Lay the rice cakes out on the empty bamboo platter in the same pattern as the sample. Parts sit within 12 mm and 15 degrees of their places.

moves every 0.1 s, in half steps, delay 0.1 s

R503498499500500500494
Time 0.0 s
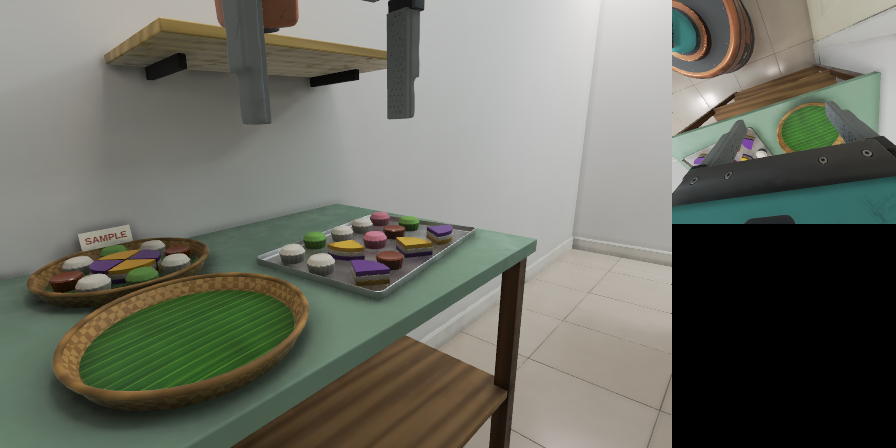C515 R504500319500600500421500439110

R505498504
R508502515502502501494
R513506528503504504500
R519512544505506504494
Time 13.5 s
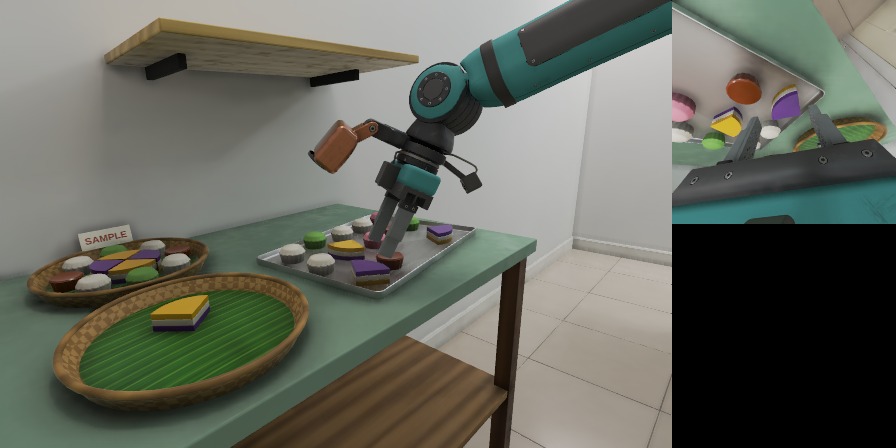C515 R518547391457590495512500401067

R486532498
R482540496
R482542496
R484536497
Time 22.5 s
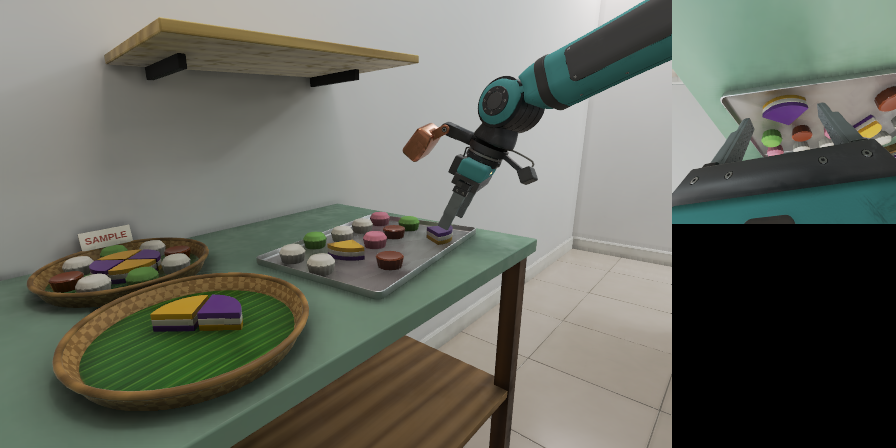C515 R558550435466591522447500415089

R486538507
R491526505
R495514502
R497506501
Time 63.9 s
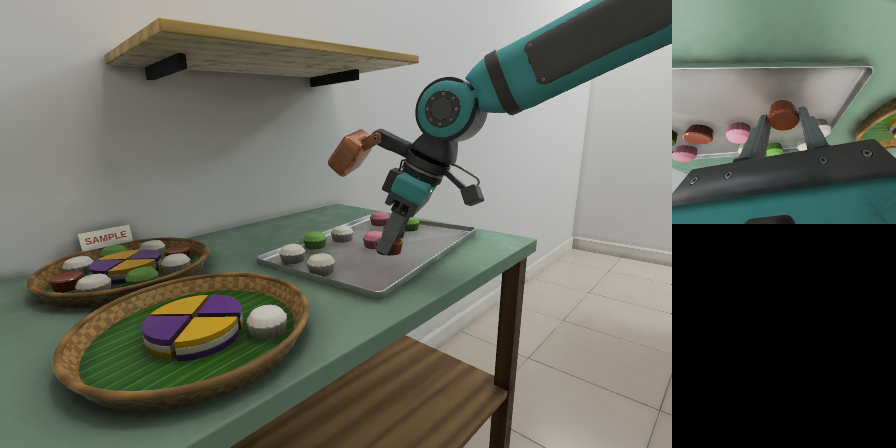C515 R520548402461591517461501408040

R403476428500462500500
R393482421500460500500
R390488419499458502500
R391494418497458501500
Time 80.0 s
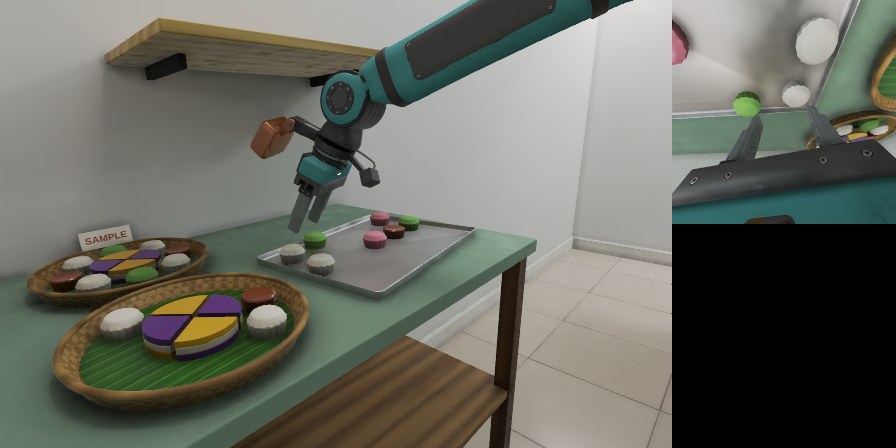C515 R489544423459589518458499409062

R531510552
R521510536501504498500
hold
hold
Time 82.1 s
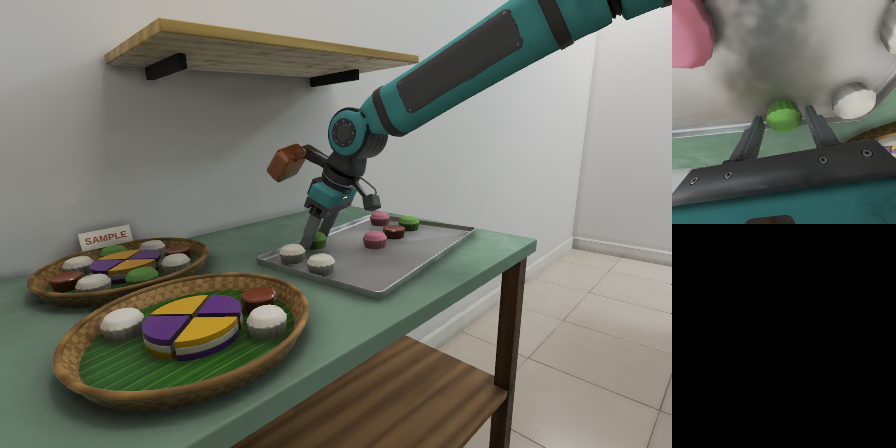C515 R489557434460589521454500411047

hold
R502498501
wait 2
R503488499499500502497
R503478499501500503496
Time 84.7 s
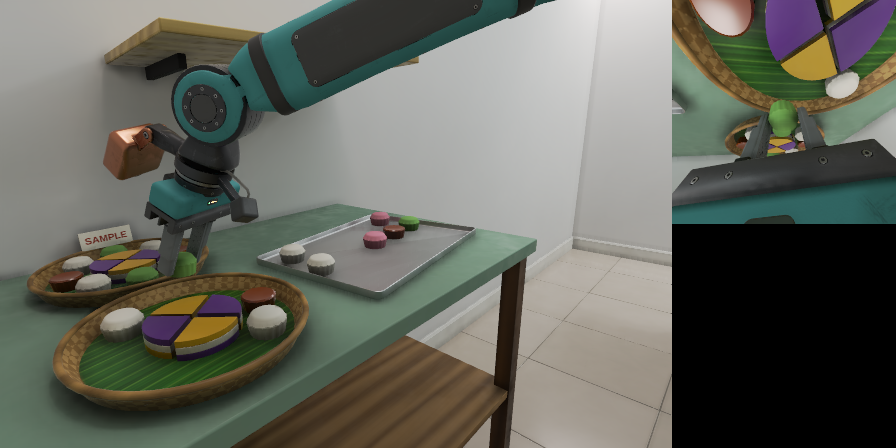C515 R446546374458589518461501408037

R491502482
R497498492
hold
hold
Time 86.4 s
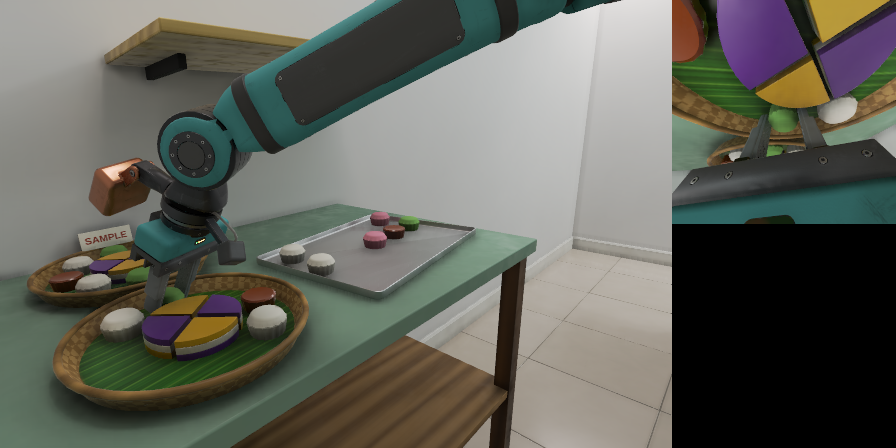C515 R443557370458589517462500408050

hold
R503496499
R506488496
R511478496
R519462493
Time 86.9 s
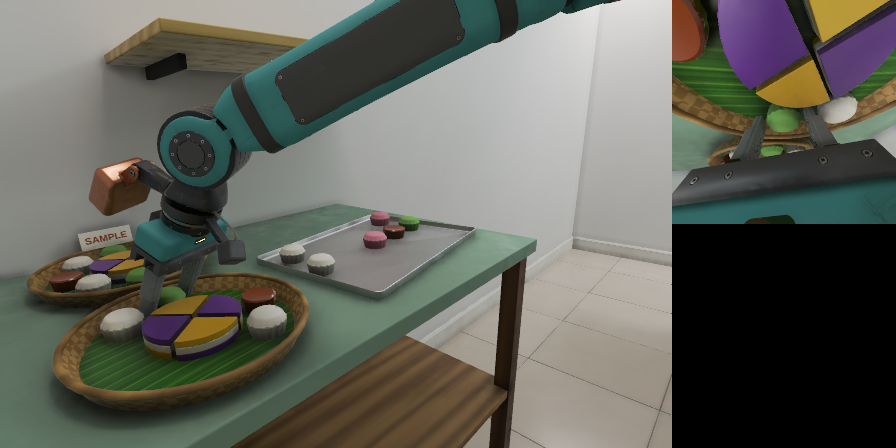C515 R443556370458589517462500408053

R527452495
R543450511500504500500
R561452535500508500505
R577462563500514500500
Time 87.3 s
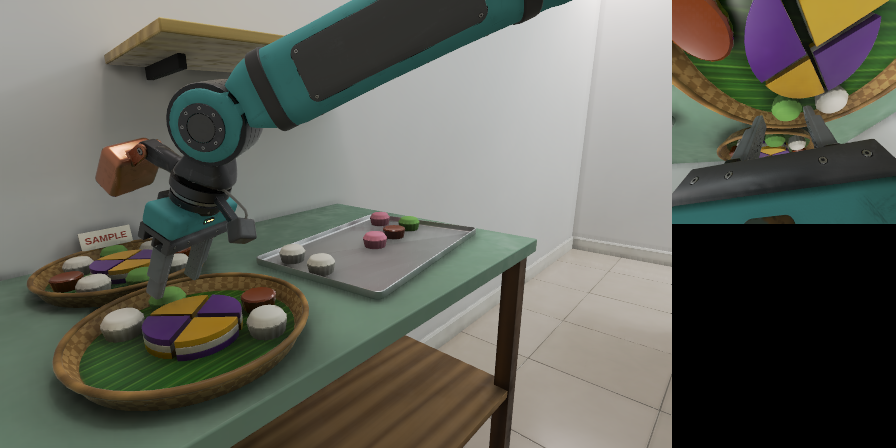C515 R448549370458589518461500408055

R585472582500516500500
R589482593499518497500
R589488597499518497500
R588494599501520498500
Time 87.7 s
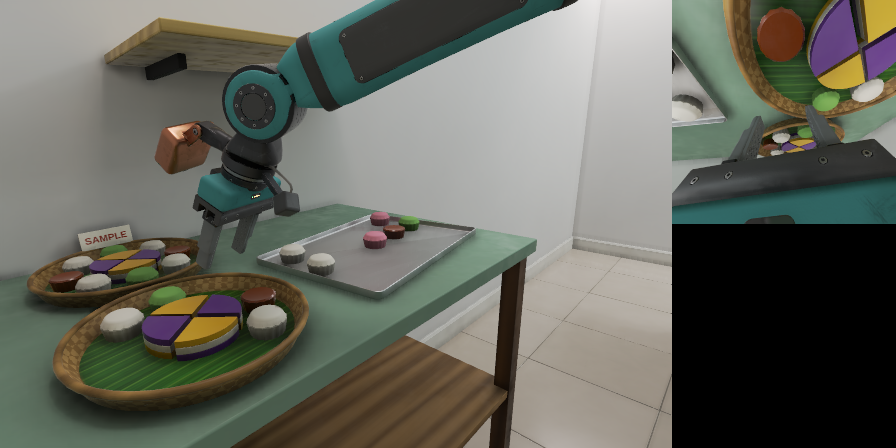C515 R461545384460589521453500412058

R587496601500520500500
R581500596500518500500
R574502588500516500500
R563504574501514498500
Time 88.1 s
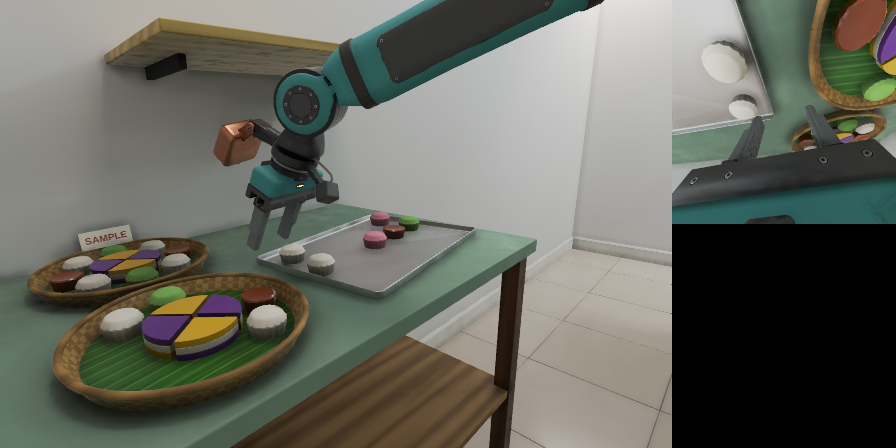C515 R475545400463589525444499417058

R551506561501512498500
R536506546
R525506532502506501500
R514504518
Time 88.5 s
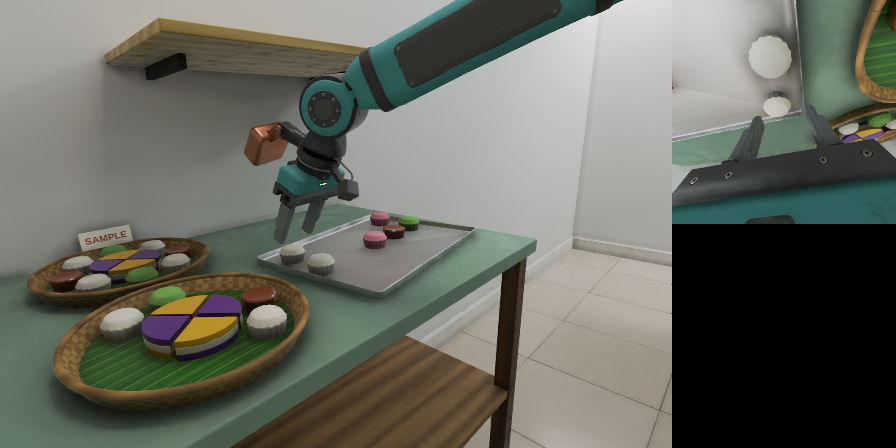C515 R483547411465590527438500421058

R507500508
hold
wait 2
R499506502
R496516505
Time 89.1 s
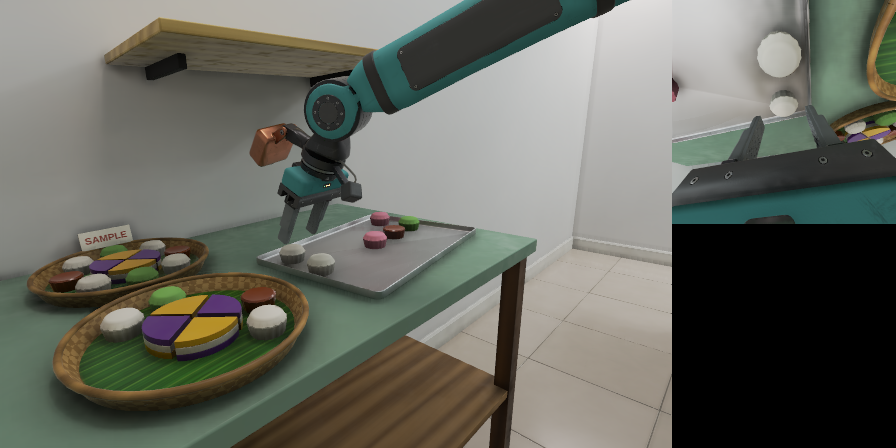C515 R484547412465589528437500422058

R489528510
R487536514
R487538514
R488536512
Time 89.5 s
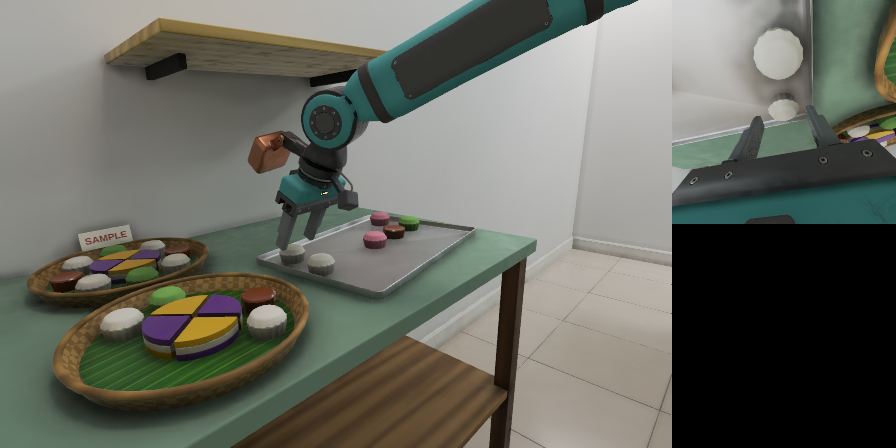C515 R482552414465589528438500422058

R492524507500500500500
R496514505
hold
hold
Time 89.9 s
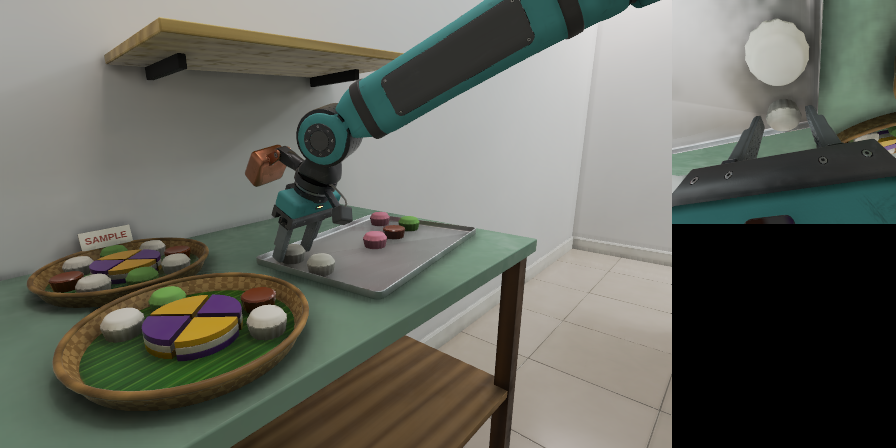C515 R480557415465589528438500422058

hold
R502498501500500500483
hold
hold
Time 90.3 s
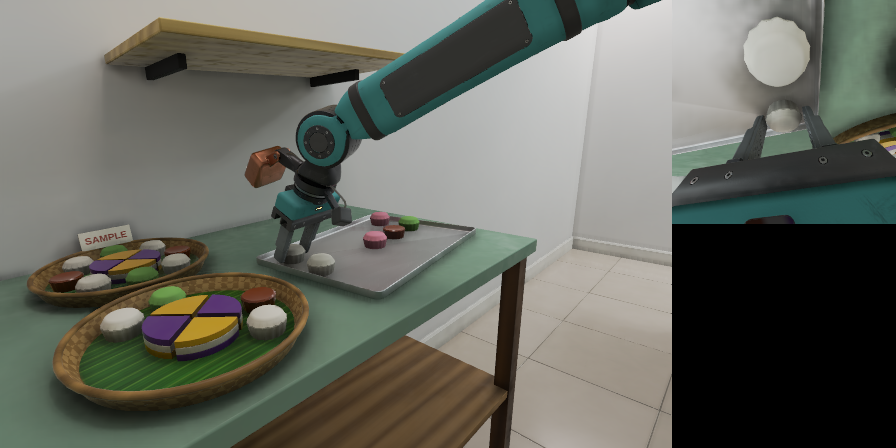C515 R480557415465589528438500422045

hold
hold
hold
R503490499500500500497
R503478499500500500496
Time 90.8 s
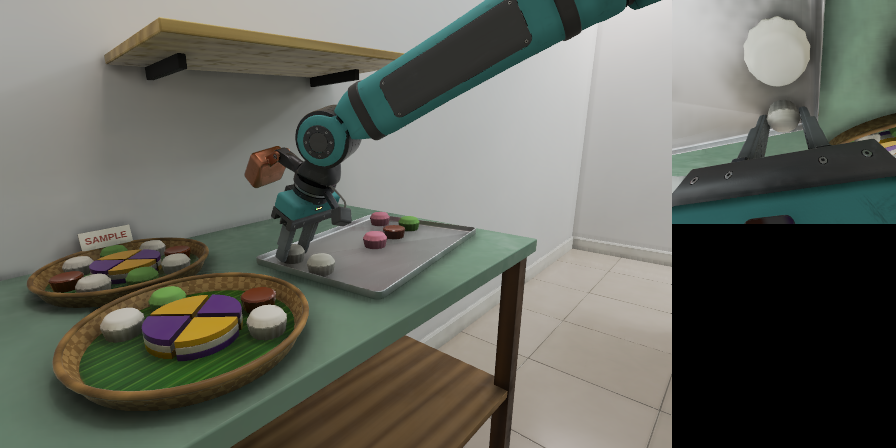C515 R480557415465590528438500422042

R502460496500500500508
R500448491
R488448470500508500508
R473456445500514500500
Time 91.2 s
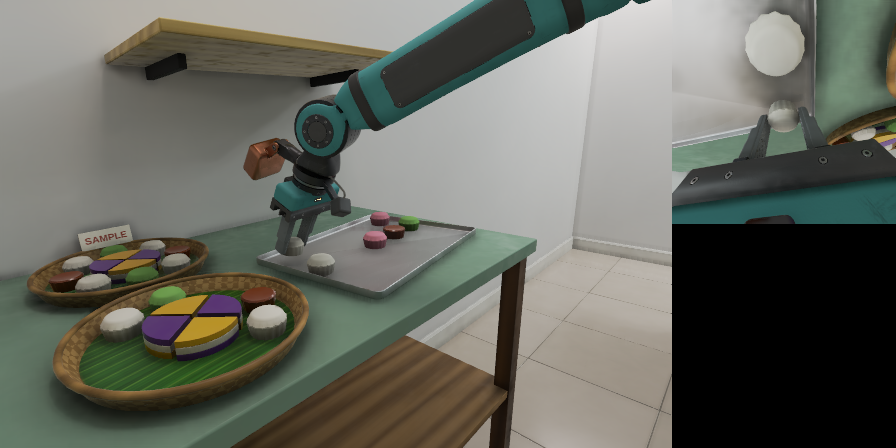C515 R480552415465590528438500422040

R456466420500522500500
R448478403500528500500
R445484397500530500500
R444492394499532502500
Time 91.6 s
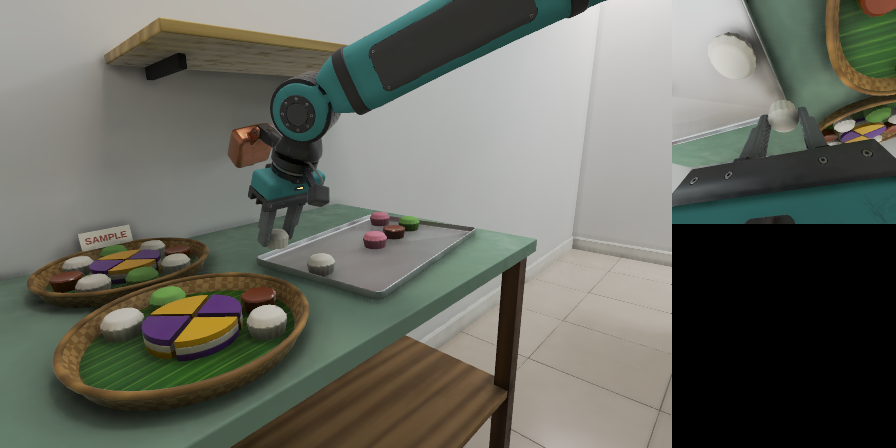C515 R474546404469590531429500429039

R448496398499530502500
R453498407499528502500
R461502420500522500500
R466504435500518500500
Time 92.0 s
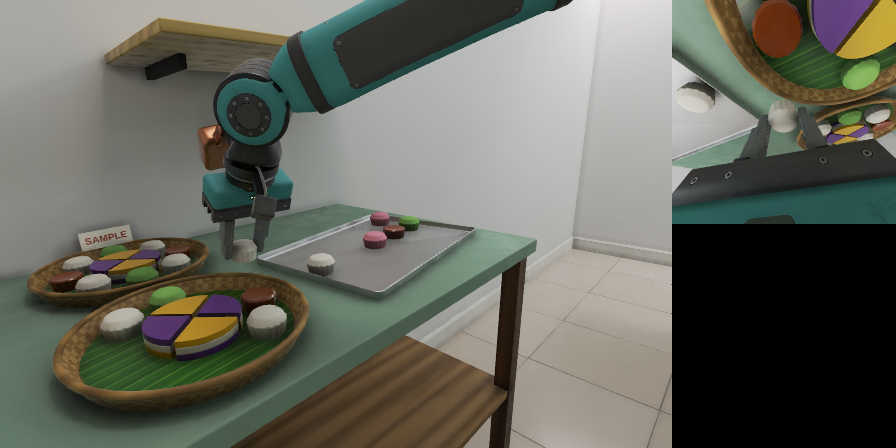C515 R464546385475589537417500444039

R478506452500514500500
R486506469500510500500
R493502481
hold
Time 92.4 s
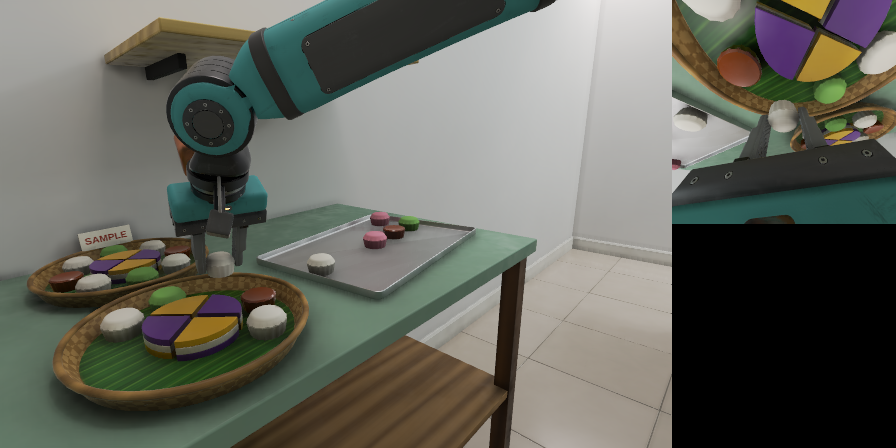C515 R460547377478589539413500451039

hold
hold
R502506501
R504516502
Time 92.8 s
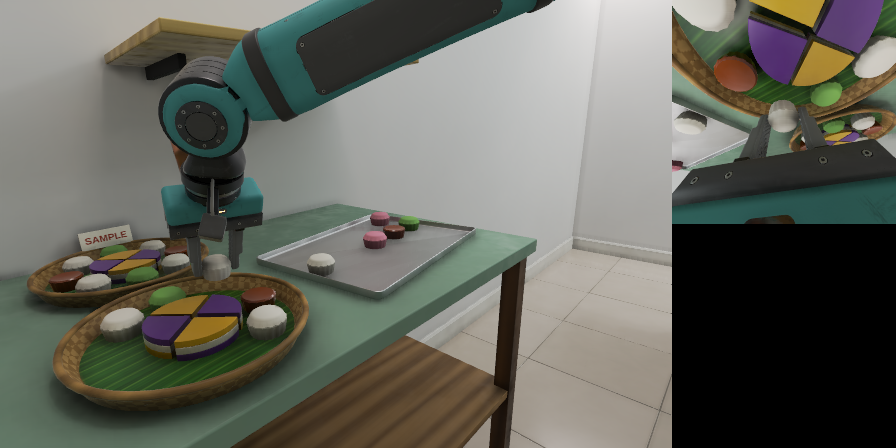C515 R459547376479589539412500452039

R504528502
R504536502
R502536501
R502530501
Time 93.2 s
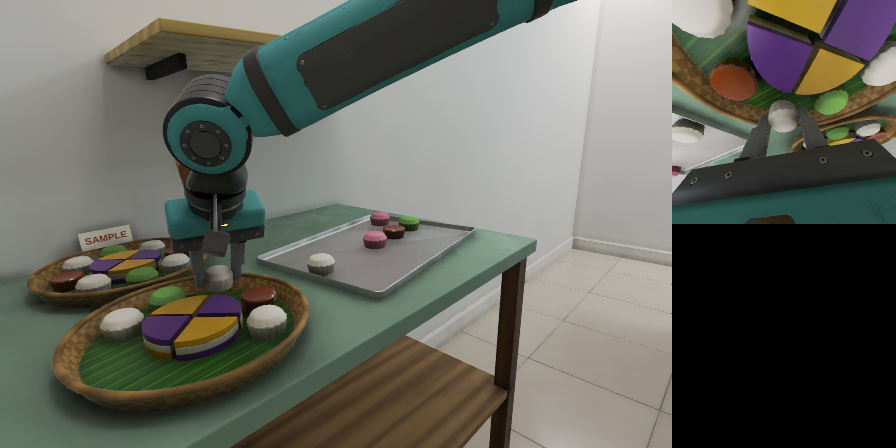C515 R459553377479589539413500452039

R502520501
R503512499
hold
R503502499500500500514
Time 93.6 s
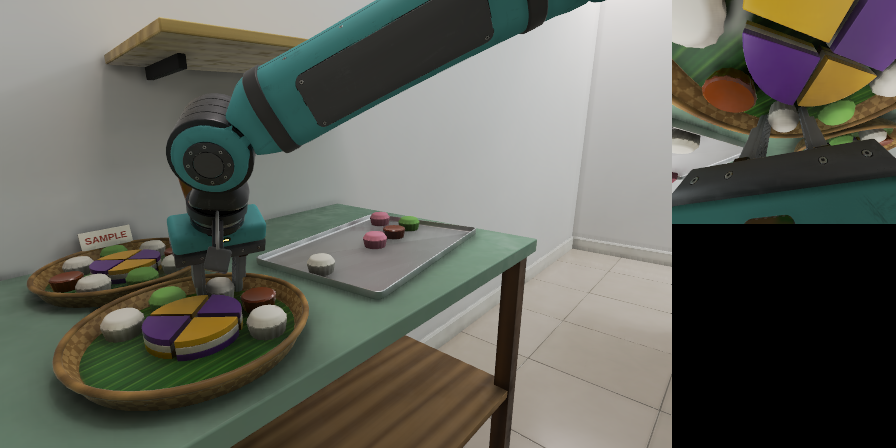C515 R459556377479589539412500452039

hold
hold
hold
R503494499
R504488495
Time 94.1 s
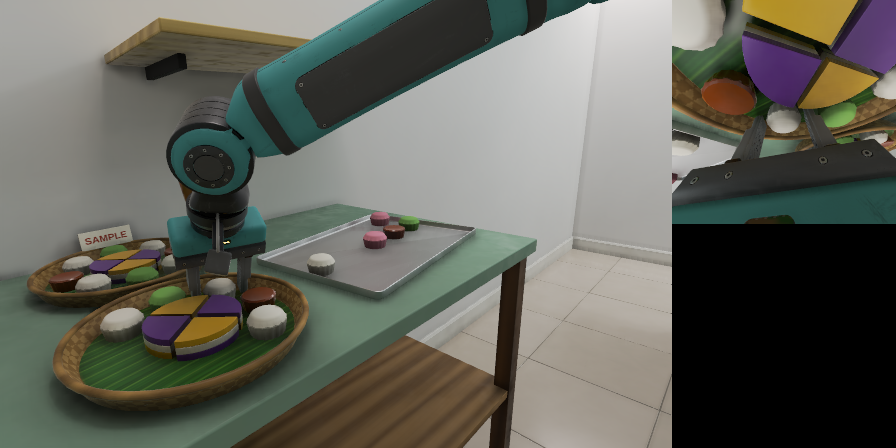C515 R459557377479590539412500452053

R506476492
R509462485
R517448483
R538444498
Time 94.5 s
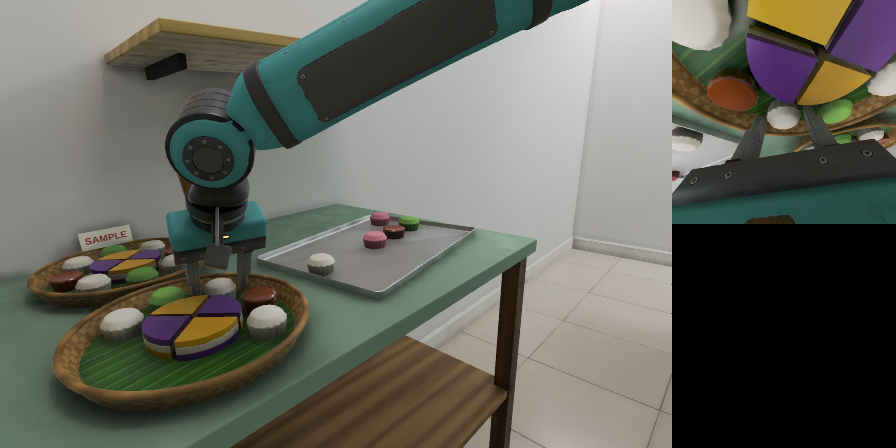C515 R460553375479589539412500452053

R560444522499502502510
R583452550499504502500
R595462571500504500500
R601474585500506500500
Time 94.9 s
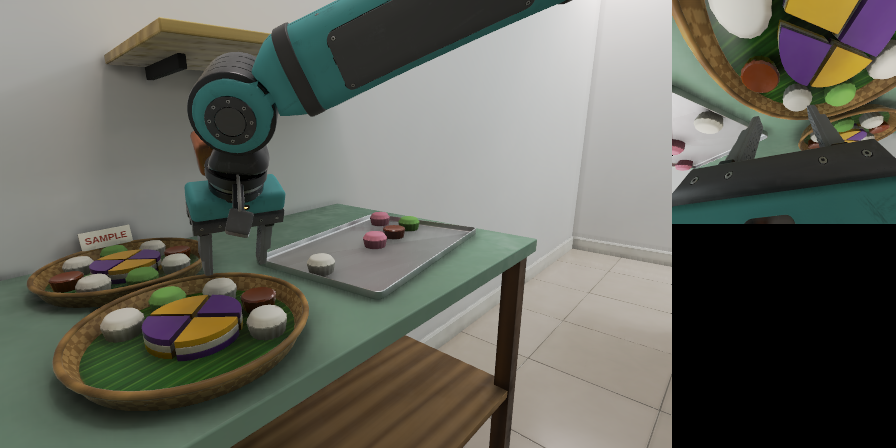C515 R468545378478589539412500452063

R602480592
R602486594498506499500
R599488595
R599492595501506498500
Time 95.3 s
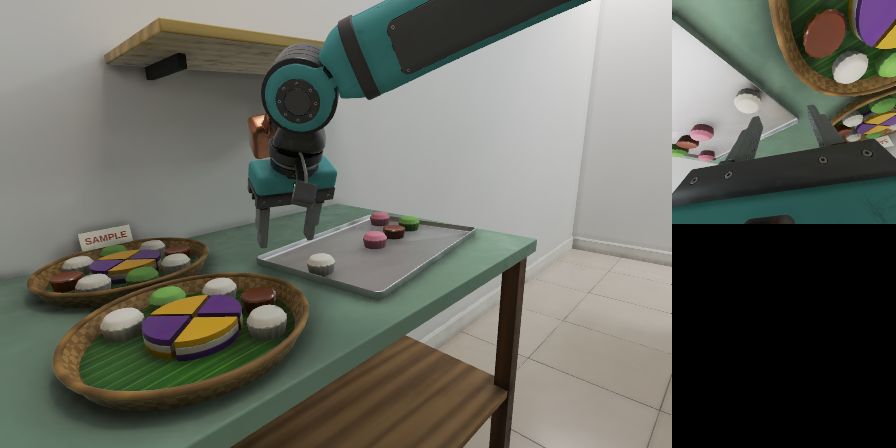C515 R484542393479590539411499455063

R601494596
R600496598501506498500
R600498598
R597500599500506500500
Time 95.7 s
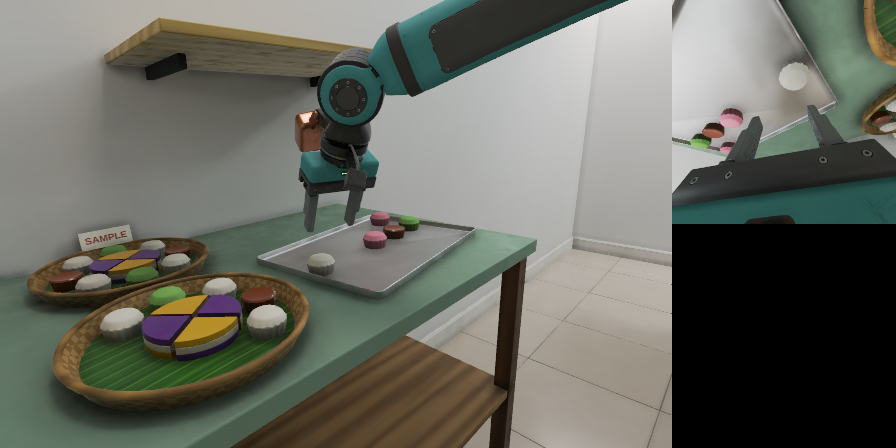C515 R503541411481590539409500458063

R597502599500506500500
R596502601
R596504601500506500500
R595506600
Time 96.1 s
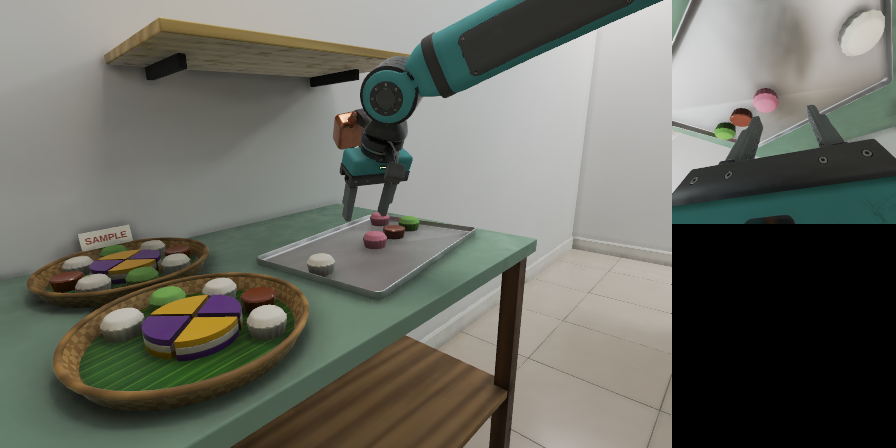C515 R517542426482590539408499460063

R593508599501506498500
R586510594
R578512588501504498500
R566512575501504498500
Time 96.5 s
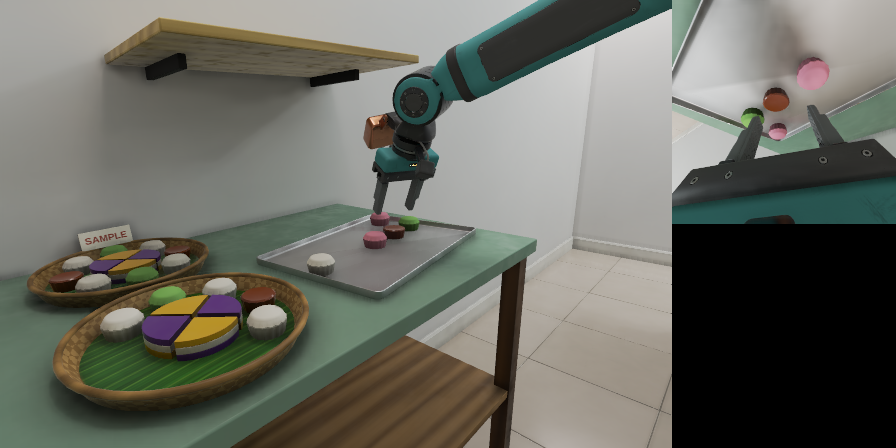C515 R532544442484590539407499462063

R555512561
R539510545
R526508530502502501500
R515504516
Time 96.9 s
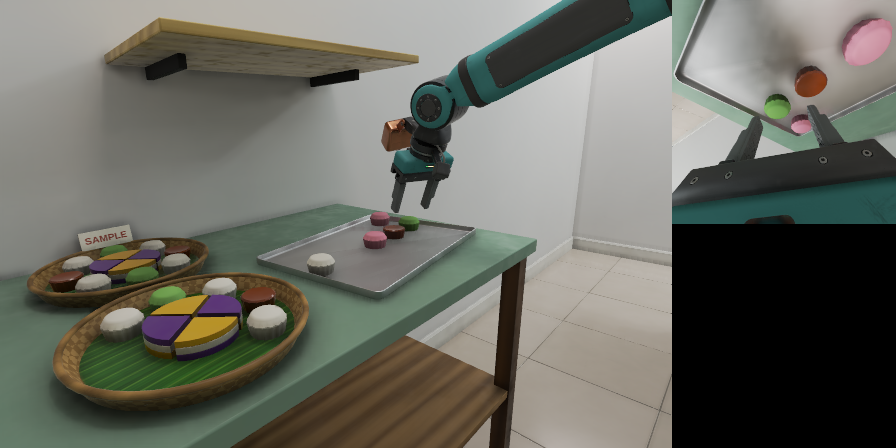C515 R542546454485591540407500464063

hold
hold
R500498500
hold
hold
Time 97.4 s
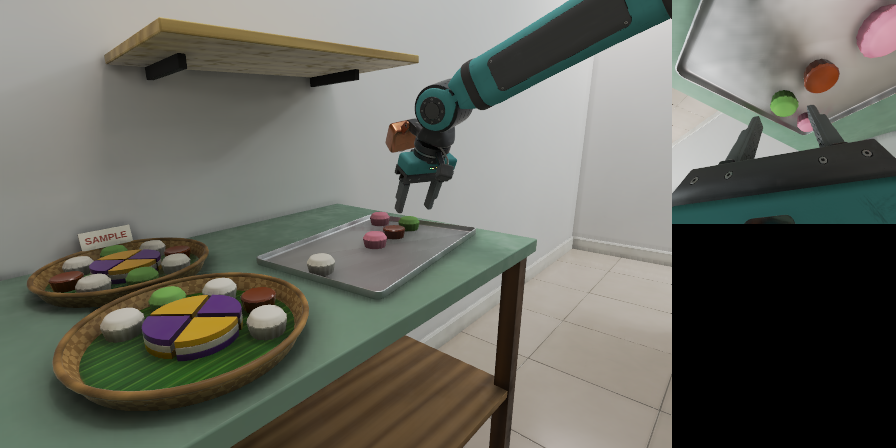C515 R543547456485590540407500464063

hold
hold
R501498498
R499500497
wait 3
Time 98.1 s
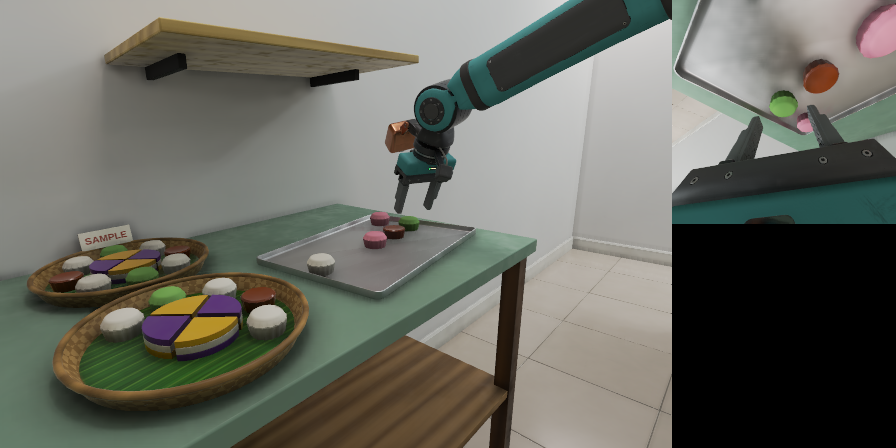C515 R543547456485590540407500464063

R501506503
R499514506
R498528514
R496538518
R496540518
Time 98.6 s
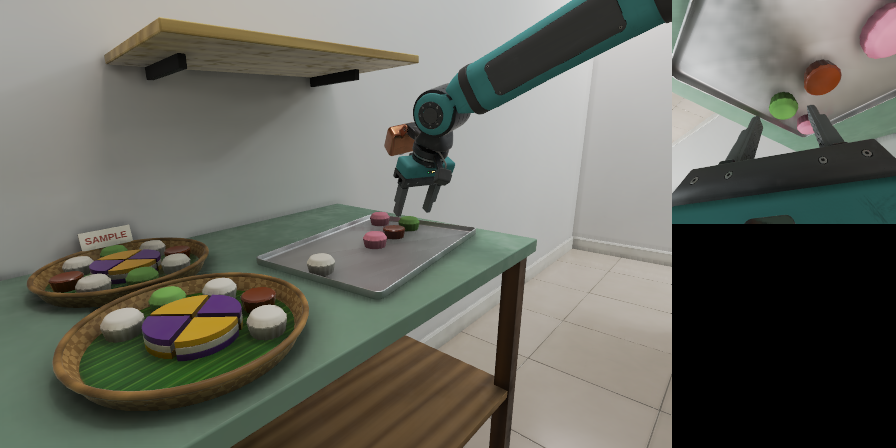C515 R543550457485590540407500464063

R495534515
R498522510
R497514505
hold
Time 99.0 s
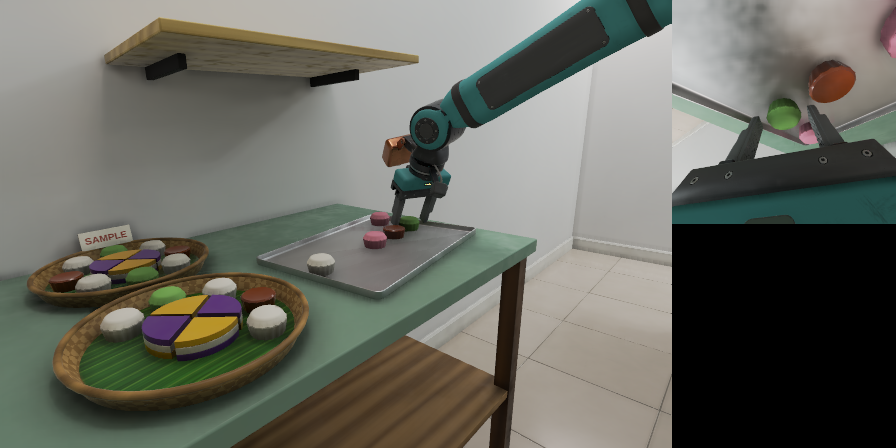C515 R542556460485590540407500464063

hold
hold
R503498499500500500478
hold
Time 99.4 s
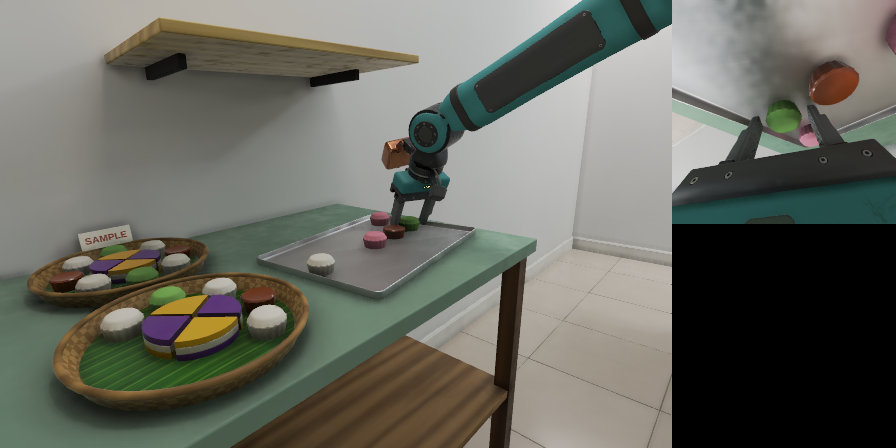C515 R541557460485590540407500464063

hold
hold
R500498500
hold
hold
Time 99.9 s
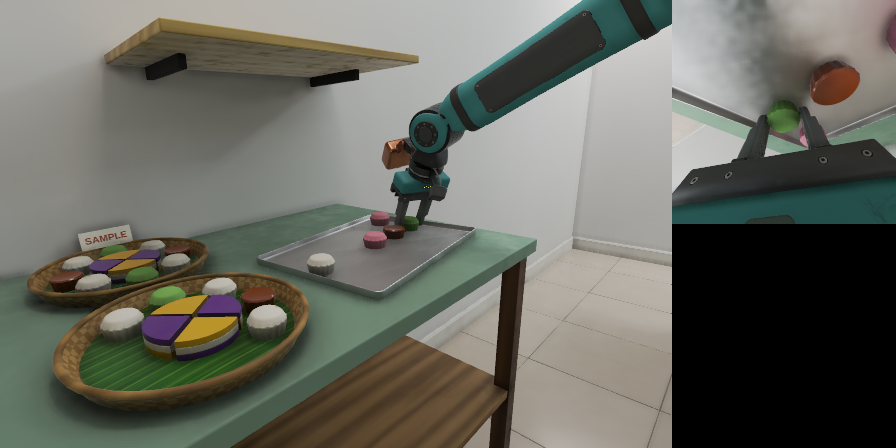C515 R542557460485590540407500464042

R501488498
R501476498500500500497
R500456496500500500496
R494442489500498500508
R479440464500492500500
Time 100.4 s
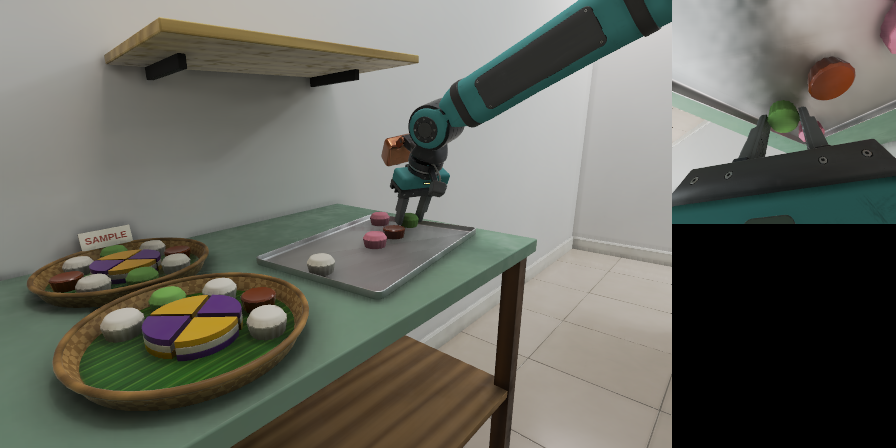C515 R541553460485590540407500464040

R463446434500486500500
R446458404500478500500
R437466384500474500500
R431476375499472502500
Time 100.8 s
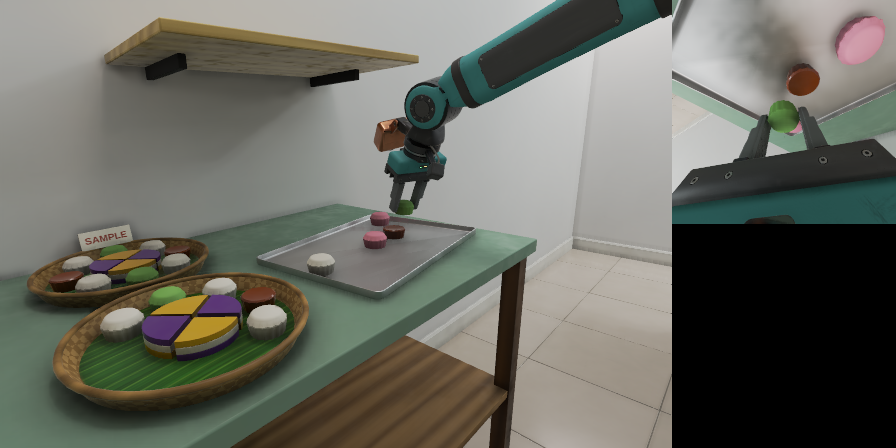C515 R536545451482590539409500458040

R428480371499470502500
R429486369499470502500
R429490369497470501500
R430494367497470501500
